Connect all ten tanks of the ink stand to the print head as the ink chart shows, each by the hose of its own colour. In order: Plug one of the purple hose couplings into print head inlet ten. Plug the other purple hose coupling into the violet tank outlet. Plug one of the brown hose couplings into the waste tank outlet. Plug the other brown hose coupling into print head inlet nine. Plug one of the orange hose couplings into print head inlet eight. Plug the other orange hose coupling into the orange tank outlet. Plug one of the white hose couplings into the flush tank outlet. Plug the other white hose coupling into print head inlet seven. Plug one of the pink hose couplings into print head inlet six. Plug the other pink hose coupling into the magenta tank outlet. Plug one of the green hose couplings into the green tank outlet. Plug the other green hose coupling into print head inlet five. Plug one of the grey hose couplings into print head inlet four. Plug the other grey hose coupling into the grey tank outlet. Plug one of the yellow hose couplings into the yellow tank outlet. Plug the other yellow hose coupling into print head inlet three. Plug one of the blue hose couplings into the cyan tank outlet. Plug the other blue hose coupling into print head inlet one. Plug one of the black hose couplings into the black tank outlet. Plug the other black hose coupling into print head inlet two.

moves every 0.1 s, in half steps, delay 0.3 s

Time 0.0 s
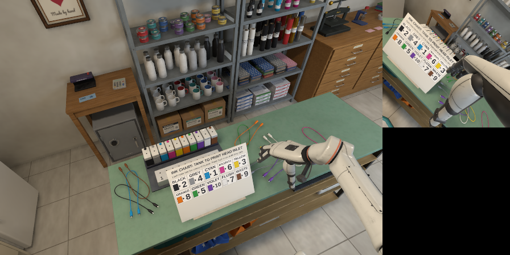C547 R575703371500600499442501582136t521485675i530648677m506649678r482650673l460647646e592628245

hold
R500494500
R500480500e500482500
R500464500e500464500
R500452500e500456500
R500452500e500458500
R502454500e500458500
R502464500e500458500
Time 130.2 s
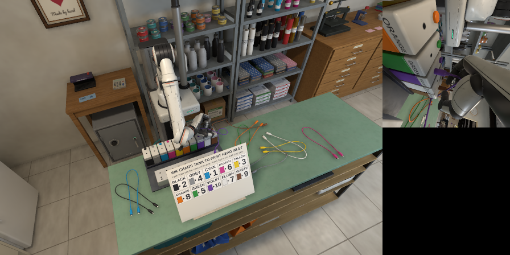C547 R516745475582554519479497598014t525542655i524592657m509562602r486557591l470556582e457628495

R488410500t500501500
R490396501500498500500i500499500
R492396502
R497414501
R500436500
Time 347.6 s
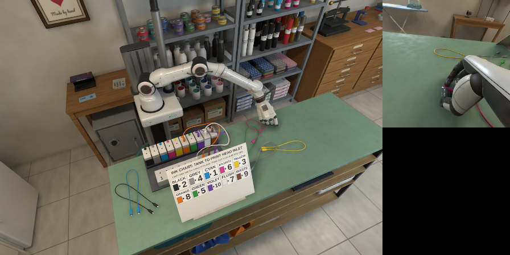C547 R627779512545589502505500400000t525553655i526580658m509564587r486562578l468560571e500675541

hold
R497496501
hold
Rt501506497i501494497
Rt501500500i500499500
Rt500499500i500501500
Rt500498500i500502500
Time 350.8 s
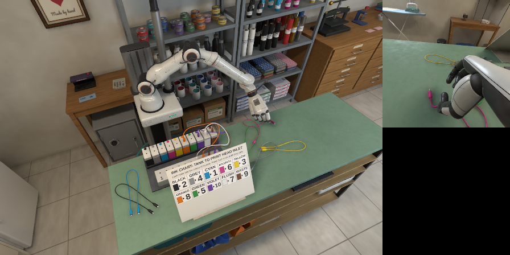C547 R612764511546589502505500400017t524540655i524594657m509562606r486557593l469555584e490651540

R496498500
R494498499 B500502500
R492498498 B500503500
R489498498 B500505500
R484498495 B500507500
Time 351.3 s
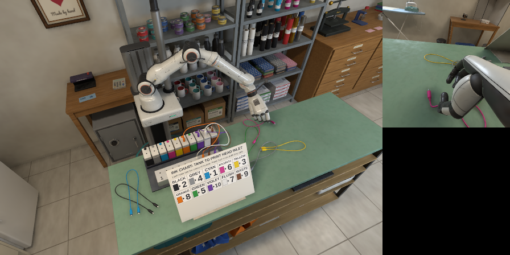C547 R611764511545589502504500400017t524540655i524594657m509562606r486557593l469555584e490651540

R483496494 B501509500
R479498492 B501510501
R476498490 B500511501
R473498491 B500513500
R472496492 B501514500
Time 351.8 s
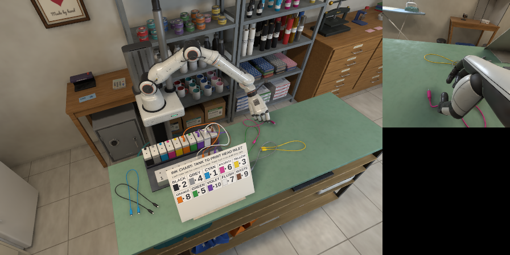C547 R611764511545589502505500400017t524540655i524594657m509562606r486557593l469555584e491649541

R470500491 B501514501
R468500490 B500515501
R467498489 B500516500
R468498490 B501516500
R466498486 B501516500
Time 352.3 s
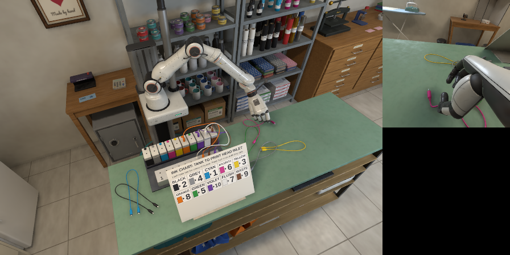C547 R611764511545589502505500400017t524540655i524594657m509562606r486557593l469555584e494644542

R466498486 B501516501
R467498489 B500517501
R469500490 B500516500
R470498491 B501515500
R471498490 B501514501
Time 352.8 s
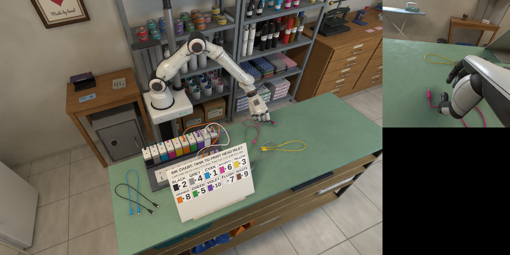C547 R611764511545589502505500400017t524540655i524594657m509562606r486557593l469555584e498639543

R473498491 B501513501
R475500492 B500512500
R476498493 B500511500
R481498493500502500500 B500510500
R484498495 B501508500
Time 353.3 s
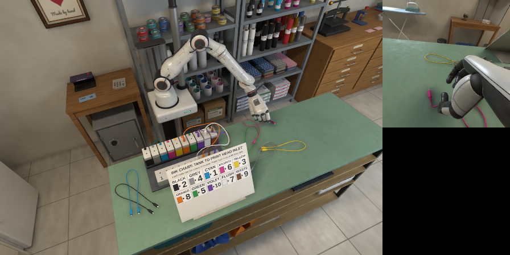C547 R611764511545589502505500400017t524540655i524594657m509562606r486557593l469555584e502635545

R486498496 B501506500
R489498495 B500504500
R492498498 B500503500
hold
hold
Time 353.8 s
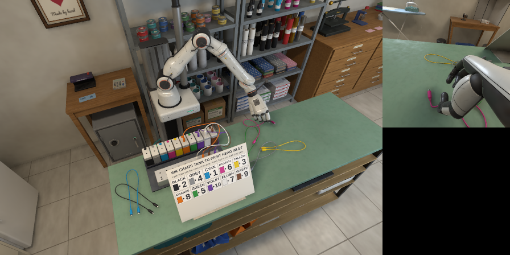C547 R612764511545589502505500400017t524540655i524594657m509562606r486557593l469555584e505633546

hold
R502492513500518500500
R508486526500538500500
R510488534501546503500
R507494530501548503500
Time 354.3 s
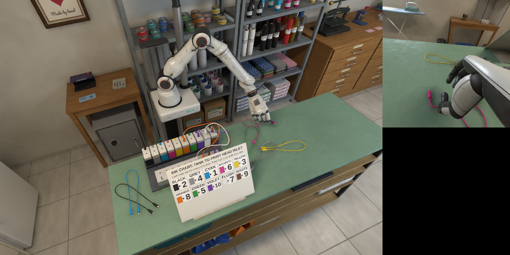C547 R612764511545589501503500400017t524540655i524594657m509562606r486557593l469555584e505633546

R507498527501548503500
R507500527501548503500
R508504526503548502500
R508508526502546501500
R508512526502544501500
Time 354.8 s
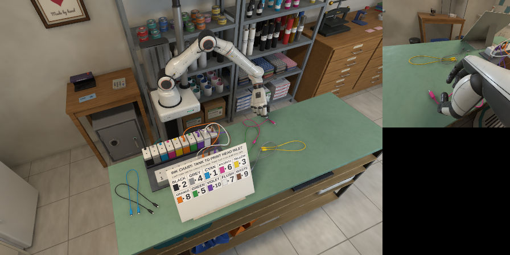C547 R614761517540590482460500408017t524540655i524594657m509562606r486557593l469555584e513641554

R508514529502540501500
R506510518502524501500
hold
hold
hold
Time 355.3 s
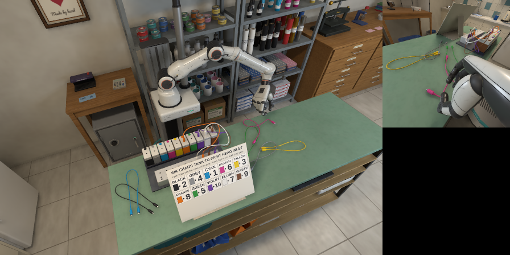C547 R616764524529591469428500431017t524540655i524594657m509562606r486557593l469555584e525660558

R512514484500508500500t500502500i500496500
R527530467500514500500t500502499i500497499m500500499
R534546460500516500500t501507497i501492497m500500496r500500497l501501498
R533546466501514498500t500500499i500498499m499500500r499500500l501500500
R520544475499510497500t501504499i501495498m500500499r500500498l501500499
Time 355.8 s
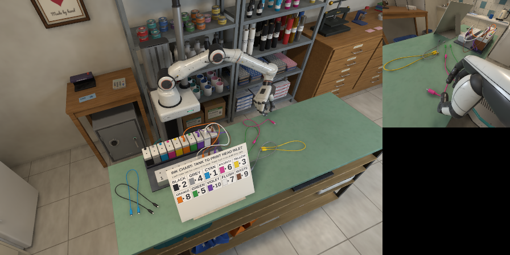C547 R618766522527591468424500435015t524541655i524592657m509562606r486557593l469555584e527665558

R511538486499506497500t500498501i500502501m500500503r500500502l500499502
R504528493t500499501l500500501
R501516498
R498506499
R497500501
